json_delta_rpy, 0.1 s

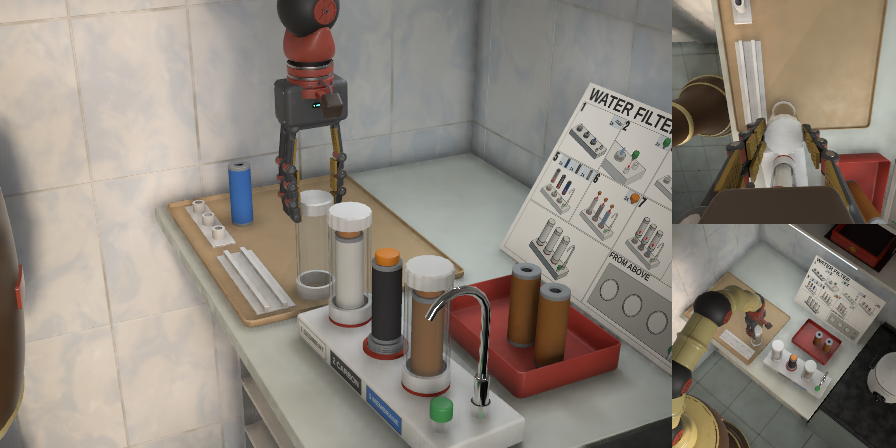R 593 208 953, 0 0 -100, 99 16 0, 54. Base. Camera 329 -956 1471, 22 88 -42, 97 -25 -1

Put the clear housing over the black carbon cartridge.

{"arm": {"position": {"x": 0.0, "y": 0.2, "z": 1.6}, "grip": 0.34}}
